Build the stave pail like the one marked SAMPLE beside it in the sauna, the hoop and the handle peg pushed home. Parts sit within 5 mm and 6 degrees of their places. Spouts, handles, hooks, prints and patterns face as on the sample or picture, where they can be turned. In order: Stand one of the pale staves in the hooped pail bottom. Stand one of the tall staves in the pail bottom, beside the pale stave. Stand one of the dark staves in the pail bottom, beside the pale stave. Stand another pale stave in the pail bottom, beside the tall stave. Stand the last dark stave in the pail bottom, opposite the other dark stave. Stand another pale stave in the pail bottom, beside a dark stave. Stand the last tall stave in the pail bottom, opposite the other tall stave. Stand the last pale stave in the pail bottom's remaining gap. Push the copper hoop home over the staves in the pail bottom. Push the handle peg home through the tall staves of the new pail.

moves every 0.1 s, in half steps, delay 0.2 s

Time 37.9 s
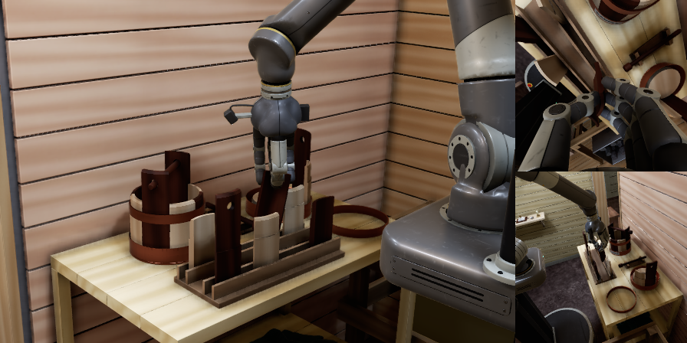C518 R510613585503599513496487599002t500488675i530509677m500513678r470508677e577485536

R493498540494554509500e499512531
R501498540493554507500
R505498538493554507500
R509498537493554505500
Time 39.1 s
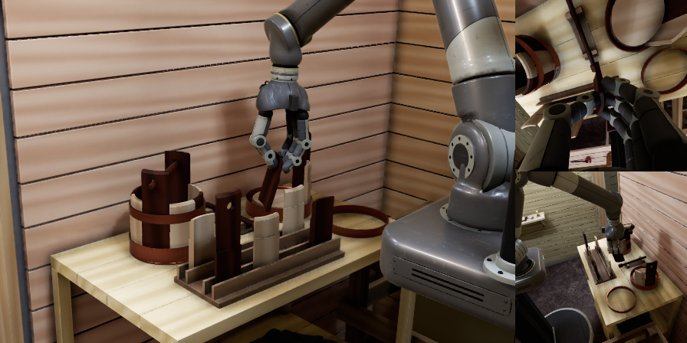C518 R512612610495600495595506531002t500488675i530509677m500513678r470508677e575492552

R513500538489554498500
R513500536489554496500
R513500536489554496500
R513500538489554496500
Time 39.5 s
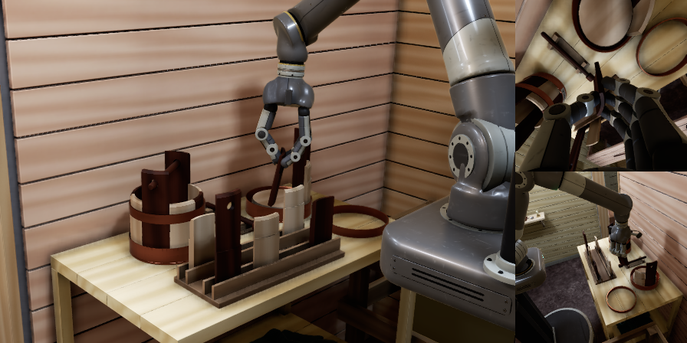C518 R515612619493599489599505489002t500488675i530509677m500513678r470508677e574496558

R515500538489554496500
R519500537489554494500e499522529
R523500536486554492500
R525502538486552492500
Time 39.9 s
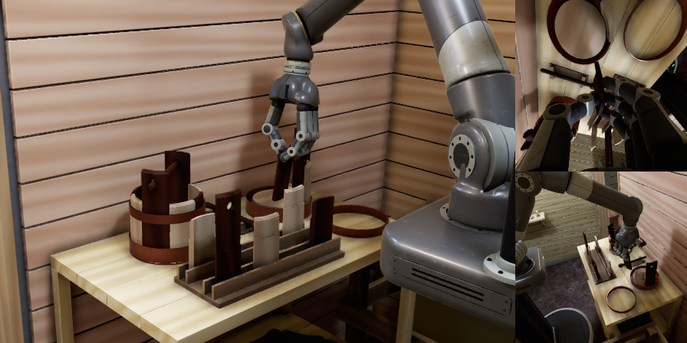C518 R519612627491598483586499448002t500488675i530509677m500513678r470508677e572500563

R523508538488544492500
R521520537491534494500
R510530533495516497500
R501534526498498498500
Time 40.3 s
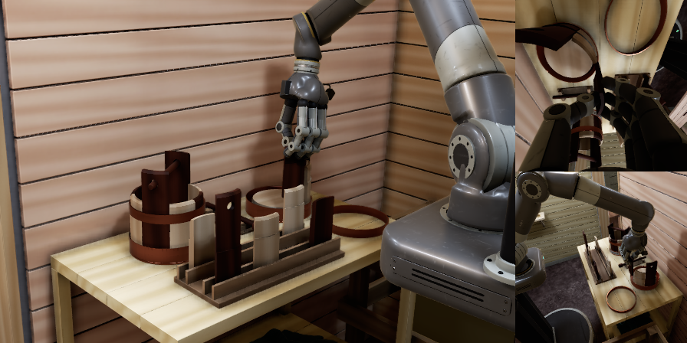C518 R524614636489597477561488421002t500488675i530509677m500513678r470508677e572505570

R496522513
R498508502
hold
hold
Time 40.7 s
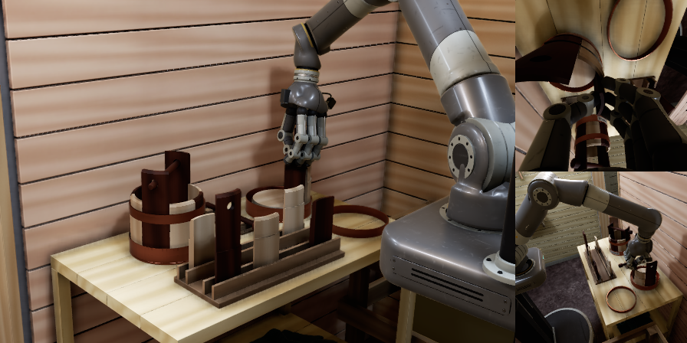C518 R524619640490596475559485421002t500488675i530509677m500513678r470508677e570512576

hold
hold
R502502498502498500500
R505506495504496499500
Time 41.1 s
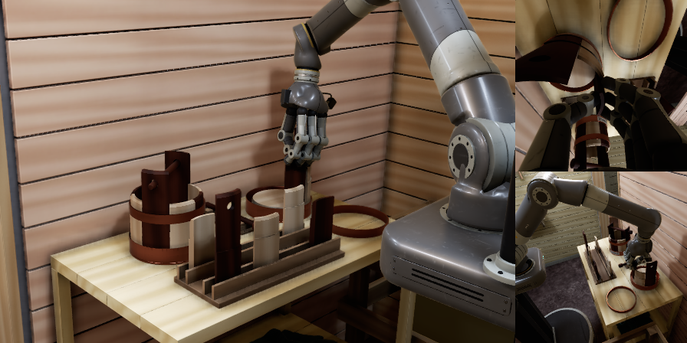C518 R524619640490596475559486421002t500488675i530509677m500513678r470508677e570512576

R505508495
R505508495
R506508497500498500500
R504508497
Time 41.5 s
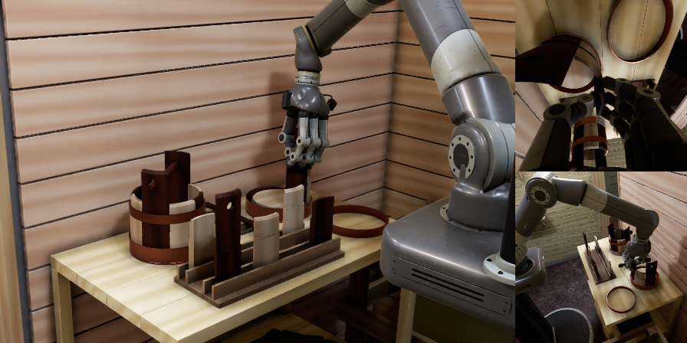C518 R525621639491597477560487421002t500488675i530509677m500513678r470508677e570511575

R502510498
R500510500
R500510502500498500500
R500510502
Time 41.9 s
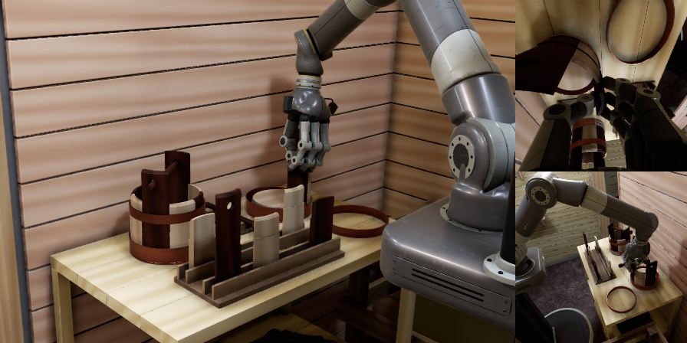C518 R526623639491597476561487422002t500488675i530509677m500513678r470508677e570511575

R500512502500498500500
R500512502500496500500
R502510502
R502508502502498500500
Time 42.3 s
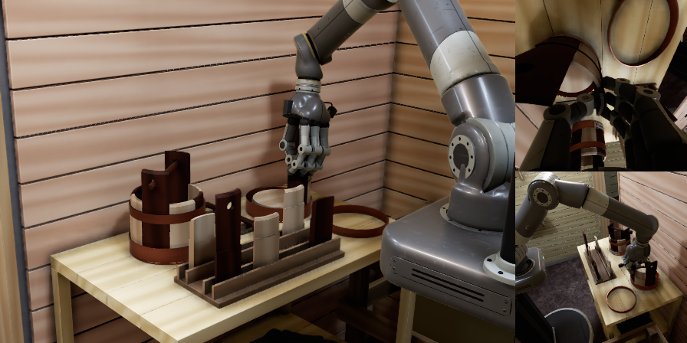C518 R526626639491597476562487423002t500488675i530509677m500513678r470508677e570512576

R502510500502496500500
R502510502500494500500
R503508504500492500500
hold
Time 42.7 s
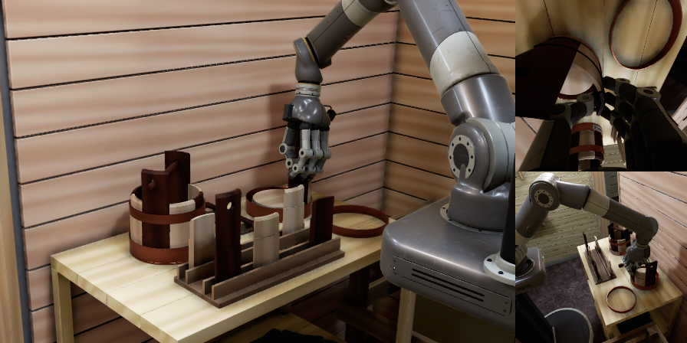C518 R526628639492597477565487425002t500488675i530509677m500513678r470508677e569513577

hold
R500500500
hold
R502500500
R505500493
R510500486e513490496
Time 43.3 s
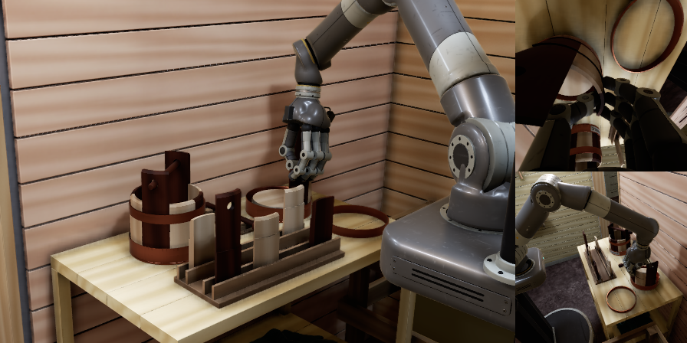C518 R527629640493597476567487427002t500488675i530509677m500513678r470508677e569514578

R513500481e515486493
R513498481
R511498482
R511498484t500527486i500487495m500481492r500486493
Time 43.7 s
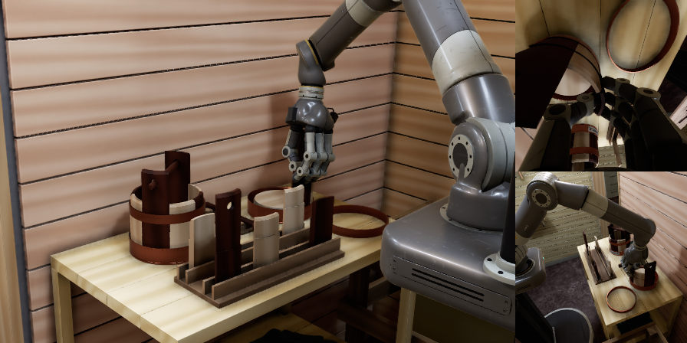C518 R529629637493597477567487427002t500488675i530509677m500513679r470508677e571512577

R508498490
hold
hold
hold
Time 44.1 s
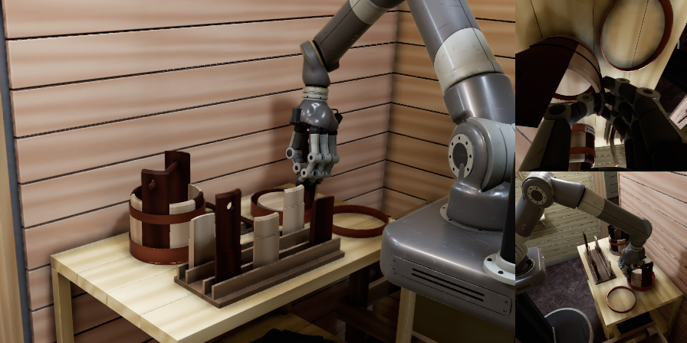C518 R531628634493597477567487427002t500488675i530509678m500513679r470508677e573509575

R500500498
hold
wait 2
Rt500514494i500493497m500490496r500493497
Rt500500499i500499500m500499500r500499500
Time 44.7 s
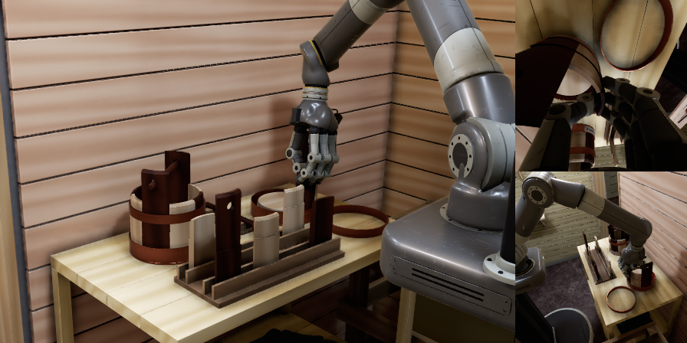C518 R531628634493597477567487427002t500488675i530509678m500513679r470508677e573509575

Rt500499500i500501500m500501500r500501500
Rt500498500i500503500m500503500r500503500
Rt500497500i500504500m500504500r500504500
Rt500495500i500507500m500505500r500508500
Rt500495500m500503499
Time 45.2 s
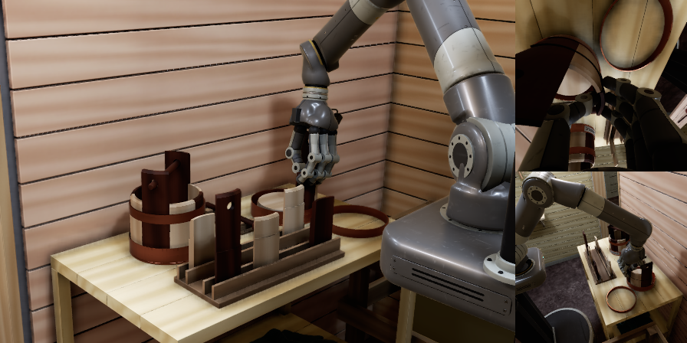C518 R531628634493597476567487427007t500485676i530511678m500516679r470510678e573509575

Rm500500499
hold
hold
hold
hold
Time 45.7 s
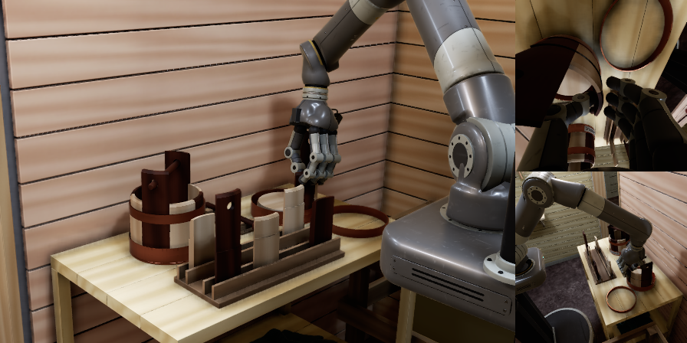C518 R531628634493597476567487427015t500480676i530517678m500518678r470517678e572509575

R500474500t500495500i500506500m500505500r500506500
R499450494
R493444473
R487454450498498500500i500502500
R481472428
